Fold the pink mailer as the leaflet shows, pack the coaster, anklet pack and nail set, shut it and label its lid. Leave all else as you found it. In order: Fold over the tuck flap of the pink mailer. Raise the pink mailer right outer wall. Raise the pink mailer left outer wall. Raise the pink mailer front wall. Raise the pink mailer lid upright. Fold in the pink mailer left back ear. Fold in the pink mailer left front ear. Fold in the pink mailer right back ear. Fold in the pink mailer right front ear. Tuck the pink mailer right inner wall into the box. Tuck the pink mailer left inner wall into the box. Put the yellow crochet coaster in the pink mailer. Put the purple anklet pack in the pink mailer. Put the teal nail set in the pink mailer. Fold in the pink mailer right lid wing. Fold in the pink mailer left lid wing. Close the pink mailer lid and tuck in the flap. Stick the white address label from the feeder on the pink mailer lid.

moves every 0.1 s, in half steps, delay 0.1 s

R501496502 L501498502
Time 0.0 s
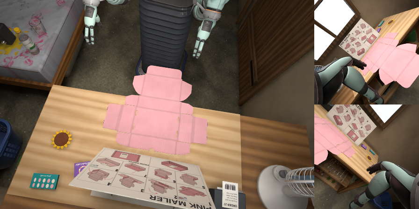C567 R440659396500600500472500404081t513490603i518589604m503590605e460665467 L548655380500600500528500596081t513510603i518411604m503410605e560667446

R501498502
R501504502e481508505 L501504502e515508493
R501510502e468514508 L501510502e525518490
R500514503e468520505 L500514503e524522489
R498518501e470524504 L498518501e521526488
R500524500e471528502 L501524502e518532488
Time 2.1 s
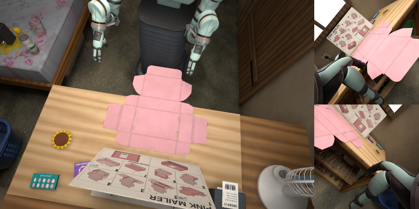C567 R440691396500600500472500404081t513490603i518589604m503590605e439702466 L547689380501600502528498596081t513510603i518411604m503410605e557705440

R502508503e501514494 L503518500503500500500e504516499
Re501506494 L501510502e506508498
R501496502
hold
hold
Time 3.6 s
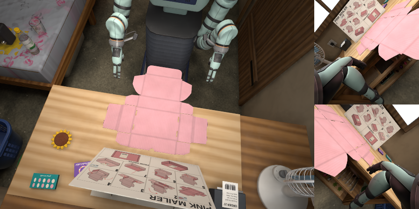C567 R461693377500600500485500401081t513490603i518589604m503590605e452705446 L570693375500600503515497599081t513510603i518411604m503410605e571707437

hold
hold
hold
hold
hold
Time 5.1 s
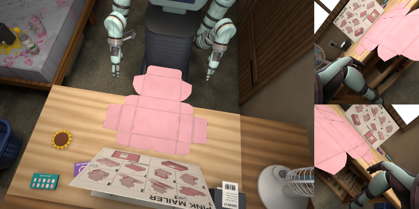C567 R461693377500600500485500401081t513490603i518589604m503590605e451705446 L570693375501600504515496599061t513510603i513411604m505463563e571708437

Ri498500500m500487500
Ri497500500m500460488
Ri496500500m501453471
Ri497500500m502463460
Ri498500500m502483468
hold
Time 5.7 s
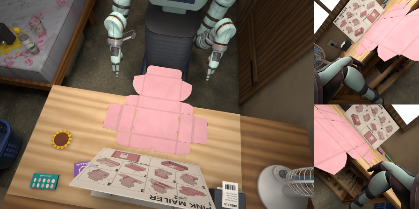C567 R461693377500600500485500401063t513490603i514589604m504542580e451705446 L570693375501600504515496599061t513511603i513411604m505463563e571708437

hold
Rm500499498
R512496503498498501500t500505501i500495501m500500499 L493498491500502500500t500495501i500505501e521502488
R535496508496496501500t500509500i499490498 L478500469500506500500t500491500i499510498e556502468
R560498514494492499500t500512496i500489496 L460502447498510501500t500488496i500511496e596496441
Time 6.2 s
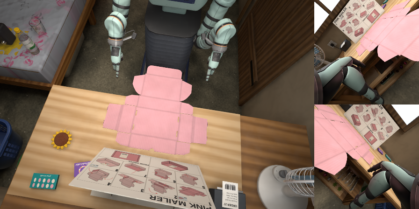C567 R463693378500600499486499401057t513492604i513586605m505537563e453705447 L568693373501600504517496599057t513508604i513414605m505463563e576708434

R581500518492488499500t500513489i500488489 L444502427497512502500t500487489i500512489e624478414
R595500519489486499500t500512495i500494499e510506510 L437506415498514501500t500488494i500505499e600460405
R601498521489486499500t501513500i501487498m500500498e502500503 L433506410498516501500t501487500i501513498m500500498e548454416
R603500523489486499500t500499498i500499495m499500500e501498494 L431504410498516504500t500501499i500502496m499500500e508456427
R603500523489484499500t500501498i500499499m500499500e510498490 L431502410495516504500t500499498i500502499m500501500
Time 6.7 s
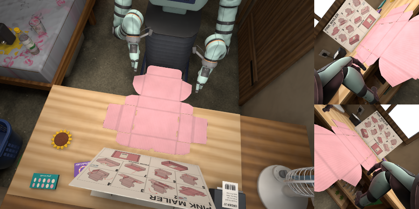C567 R487693382500600490497490401029t513511599i513568600m505537562e456706448 L552695351502600504529496596029t513489599i513432600m505463562e593698411

R600502523489484499500t500509497i500493500m500500499e518500488 L429504408495516504500t500490495i500507499m500500499
R599500521489486499500t499498495i499502497m500500501e523500487 L431504407495516504500t499502495i499497497m500500501
R583500518490488497500t500501500i500496497m500500499e522498485 L432504408495516504500t500497500i501505497m500500499
R560498514493490498500t501508499i502491495m500500498e513496487 L433502413494514502500t500507498i500495494m500500501
R535498508t500497500i500504500m500500501e507496489 L441502426494512502500i500496498
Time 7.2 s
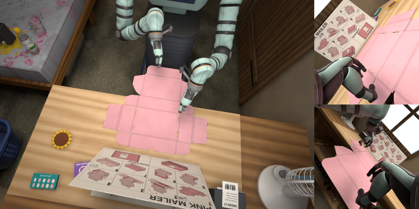C567 R512694387502598480509480402027t513511595i513566595m505536562e462706445 L533698325501600503542497590027t513488594i513434595m505464562e585683394

R514498504t500503499i500498499m500500499e501498494 L456500445495510504500t500504498
Rt499491497i498510499m500500502e496500498 L474498467495506504500
Ri499506499
hold
hold
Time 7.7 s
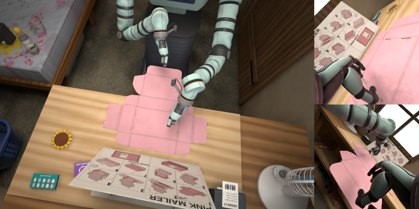C567 R515694387502598479510479403030t513510593i513569593m505536562e463706445 L525698315500600500548500588033t513492593i513429593m505463562e580676389

hold
hold
hold
R500494503 L500494503
hold
hold
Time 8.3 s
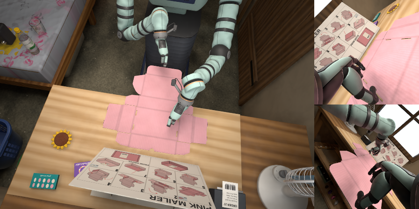C567 R515694387503598480510479403034t512507592i512571593m505536562e463706445 L525698315500600500548500588033t513492593i513429593m505463562e580677390

hold
L498514504
L499532506
L501542504
L501540504500500500500
L501532504
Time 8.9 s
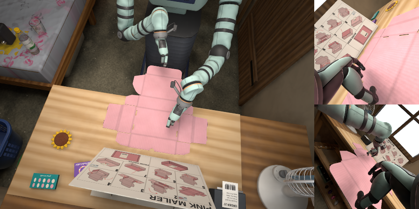C567 R515694387502598480510479403034t512507592i512571593m505536562e463706445 L525704315500600500548500588033t513492593i513429593m505463562e581679391

L500520503
L500508503
L501500502
hold
hold
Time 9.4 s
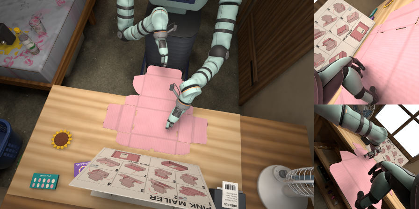C567 R515694387502598480510479403034t512507592i512571593m505536562e463706445 L525710315500600500548500588033t513492593i513429593m505463562e581681392

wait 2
L500498503
L500504503
L500508503
L501508502
R501498502 L501508502
hold
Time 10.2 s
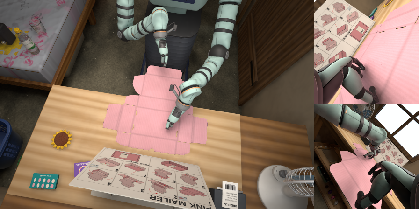C567 R515694388502598479510479403034t513507592i512571593m505536562e463706445 L525711315500600500548500588033t513492592i513429593m505463562e581681392

Lt501501501
L501508502
Li500500501
Lt501502501
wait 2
R501526504497500500500 Li499499501
R502554509494500499500
R500562510494500499500
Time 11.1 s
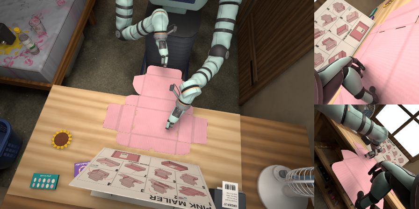C567 R515700388502597477510477403034t512507592i512571593m505536562e457706446 L524711315500600500548500588033t513492592i513429593m505463562e581681392

R501560507494498499500e439488510 Lt501502502i499499502
R500550500494498499500e450486501 L501508502
R498536491494500499500e466490496 Li500498502
R497518480499500498500
R495504471504500499500
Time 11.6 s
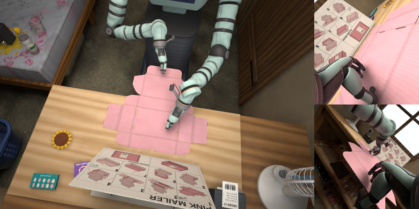C567 R515712388503596473511473404034t512507592i512571593m505536562e447704448 L524711315500600499548501588033t512492592i512430593m505463562e581681392

R496496473513500500500
R498490478522500503500 Li500497501
R499488486529500505500 L502508503
R501488492534500504500t500501500e554504478
R499488493537500504500e554498472 L501508502i500497500
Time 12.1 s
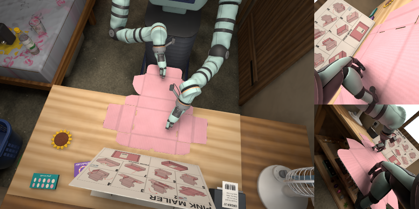C567 R514711383501600491511491401035t513506593i513570593m505536562e452704443 L524711315500600499548501588033t513492593i513429594m505463562e581681392

R499488493539500504500t500502499e544488460
R501488492539500504500i500501501e531478449
R501488489538500506500e521470443
R499488486538500506500t500502499i500502501e503460433
R498490484539500504500i500503501e481442421
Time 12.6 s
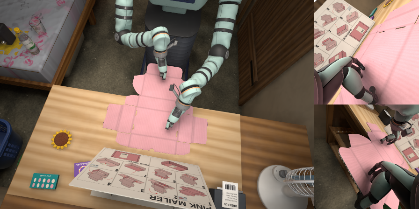C567 R514708382497596529511529405034t513507593i513569593m505536562e461697429 L524711315500600500548500588034t513492593i513428593m505463562e581681392

R495490478541500506500t501503499e466424415 Lt502503501
R493488472538500506500i500504501e469416420
R494488467531500504500e481428438 Li500499501
R494490464522502503500i499504501e495446455
R493494462508502501500e500466474 L501510502i500500501
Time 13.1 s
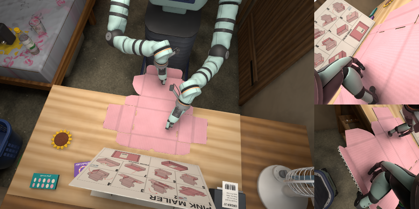C567 R513706376494584554510555417034t514508592i513571593m505536562e455682413 L524711315500600500548500588034t513492592i513428593m505463562e581681392

R493498462497500500500e500482487 Lt503504501
R493500465486500498500i500500499e496496498 L501508504
R494504467476500499500i500498499e497512510
R496504473472500497500
R497504480472500497500t498502499i500498500
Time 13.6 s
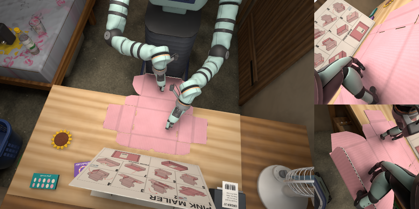C567 R511706367495589545510546412034t515508592i512572593m505536562e455678410 L524711315500600500548500588034t513493592i513428593m505463562e581681392

R498502488483500498500 Lt503503500
R499500496494500499500 L501510502
Li500501500
Lt503502501
R500496503503500500500
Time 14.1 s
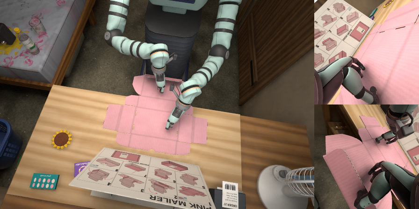C567 R511707364496593536511536407033t514508592i512571593m505536562e454681413 L524711315500600499548501588035t514494592i513428593m505463562e581681392

R502486516511500501500t498501499
R505472532520500502500
R503458546513492500500t497501500 Lt503501501
R500446554497484500500t498501500 L501504504
R502438560473486498500t499500500 L501480504
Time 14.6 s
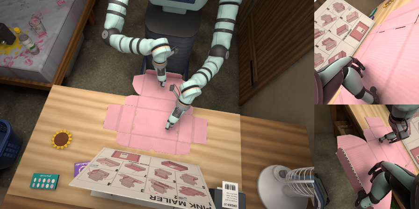C567 R512700372494590542514543411033t512509592i512571593m505536562e452677410 L525711315500600500548500588035t514494592i513429593m505463562e581680392

R506438559455496498500t501499501e460478501 L501452504500500500500i499501501
R513450551449512497500e474474493 L500434503t498499500
R518464542451528496500e491456479 L500438503t496498500
R522472534452534497500e506420457 L501464502i500500499
R522474528455534498500e527380440
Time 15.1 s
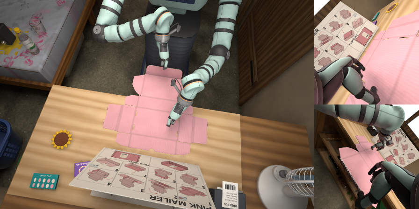C567 R515688383497600500504500400033t513508593i512571593m505536562e444669408 L525699315500600500548500588035t514493593i512429594m505463562e580678390

R517482522465526497500e541368442
R508488514479514499500e542348456
R501492507494506499500e525390480
Re506460498
hold
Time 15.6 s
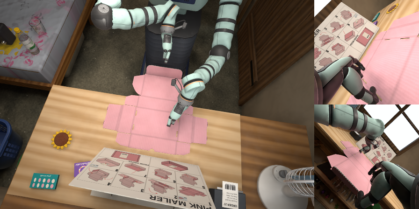C567 R517685386497597477488477403033t513508593i512571593m505536562e453634395 L525699315500600500548500588034t513493593i512429593m505463562e580677390

hold
R496520495507486499500 L500496503
R493544491512472498500
R488554492509468498500e430578538
R491552495507472499500
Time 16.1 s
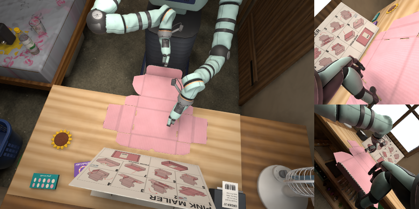C567 R516691385500599484501484401033t513508593i512571593m505536562e446643398 L525699315500600500548500588034t513493593i512429593m505463562e580678390

R497544502504484499500
R502536509502494499500
R503528513
R502520519
R503508523
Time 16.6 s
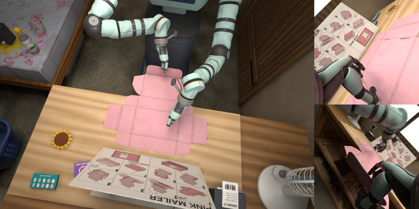C567 R516703386501599486511486402033t513508593i512571593m505536562e439653403 L525699315500600500548500588034t513493593i512429593m505463562e580677390

R503500523
R503498523
R503498523
R503496520
R504490515
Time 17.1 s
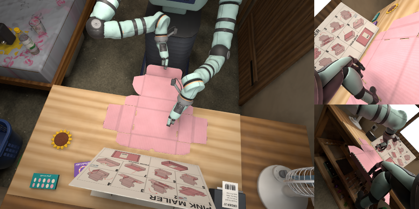C567 R516703391501599486511486402033t513508593i512571593m505536562e441656404 L524699315500600500548500588034t513493593i512429593m505463562e580677390

R503470500
R497450487
R498442484e491450489
R500446490
R500466497
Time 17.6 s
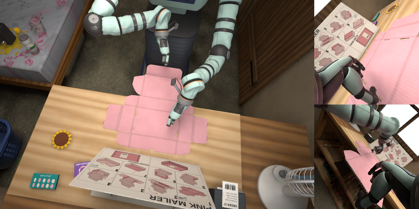C567 R516693390502599486511486402033t513508593i512571593m505536562e441649402 L524699315500600500548500588034t513493593i512429593m505463562e580677390

hold
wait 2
Ri500501501
Rt501497505i501505506m500501509
Rt501491510i503512511m499508527
Rt502485510i503515509m498532540
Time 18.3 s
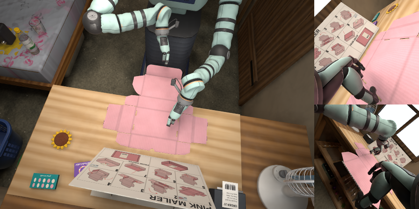C567 R516690389501599486511486402037t513506595i513575597m505536567e441646401 L524699315500600500548500588034t513493593i512429593m505463562e580677390

Rt500485506i504511505m499550533
Rt500491502i503505501m499546517
Rt499497500m500524502
Rt499499500i501500500m500511499
hold
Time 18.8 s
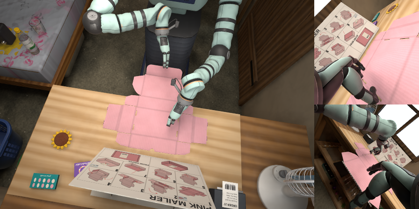C567 R516690389501599486511486402081t513491604i517589604m503586605e441646401 L524699315500600500548500588034t513493593i512429593m505463562e580677390

hold
R502504499490510500500t500508501i500496501m500494500
R505514496480518501500t500504501i500495500m500495500
R506520495472524500500t500505501i500497500m500495500
R509520493467528501500t500505500m500495500e543592512
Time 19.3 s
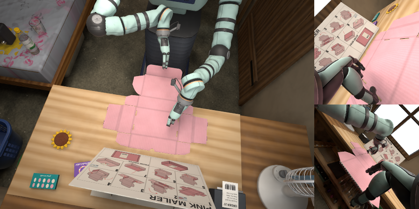C567 R517693388499596474499474404075t513495604i517580607m503585605e447650399 L524699315500600500548500588034t513493593i512429593m505463562e580677390

R508522494470524501500m500495500e528636542
R505526496478516502500t500504500i501503498m500495500e515612547
R500526497487510500500t500504500i501508498m500495500e507550525
R499522496t500505500m500495500e502500499
R501520494m500495500e500482490
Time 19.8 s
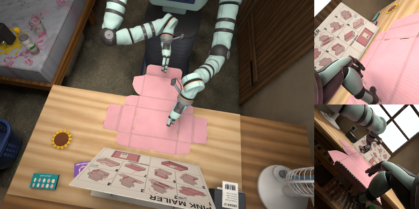C567 R517700385494591459486458410067t513501605i518582606m503578605e451672407 L524699315500600500548500588034t513493593i512429593m505463562e580677390

R501520494t500504500m500495500
R500514497t500504500m500495500
Rt500504500m500495500
Rt500504500m500495500
Rt500504500m500495500
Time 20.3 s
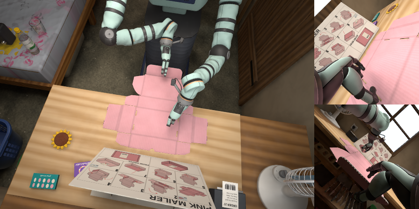C567 R517704383494591458487458410058t513508605i518587605m503570605e451670406 L525699315500600500548500588034t513493593i512429593m505463562e580677390

Rt500504500m500495500
Rt500504500m500495500
Rm500495500
Rt500503500m500495500
Rt500503500m500495500
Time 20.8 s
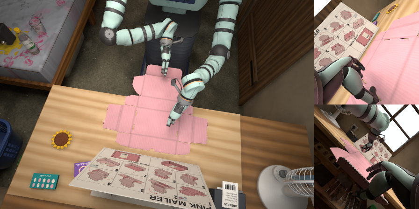C567 R517704383494591459487458410051t513512605i518587605m503563605e451670406 L525699315500600500548500588034t513493593i512429593m505463562e580677390

Rm500495500
Rt500503500m500495500
Rt500503500m500495500
Rm500495500
Rt500503500m500495500
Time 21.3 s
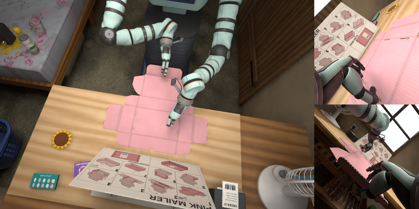C567 R517704383494591459487458410042t513516605i518587605m504555605e451670406 L525699315500600500548500588034t513493593i512429593m505463562e580677390

Rt500503500m500495500
Rt500503500m500495500
Rt500503500m500495500
Rt500504500m500495500
Rm500495500
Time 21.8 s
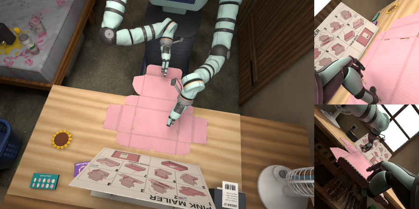C567 R517704383494591459487458410035t513520605i518587605m504548606e451670406 L525699315500600500548500588034t513493593i512429593m505463562e580677390

Rt499504500m500500499
Rt499504500m500501500
Rt500504500
Rt500504500
Rt500504500
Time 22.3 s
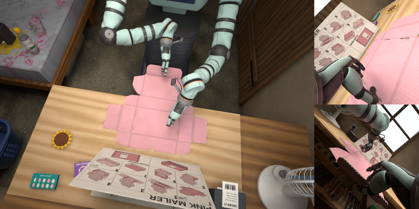C567 R517704383494591459487458410030t513525605i518587605m503548606e451670406 L525699315500600500548500588034t513493593i512429593m505463562e580677390

Rt500504500
Rt500504500
Rt500504500
Rt500504500
Rt500504500
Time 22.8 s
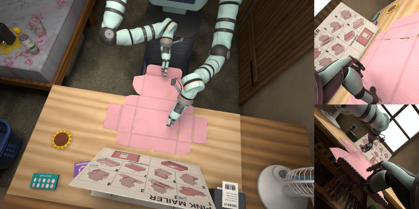C567 R517704383494591459487458410024t513531605i518587605m503548606e451670406 L525699315500600500548500588034t513493593i512429593m505463562e580677390

R501496504t500504500
Rt500505500
Rt500506497i500495501m500497498
Rt501512494i499490502m500494497
Rt502516492i499487503m500492496
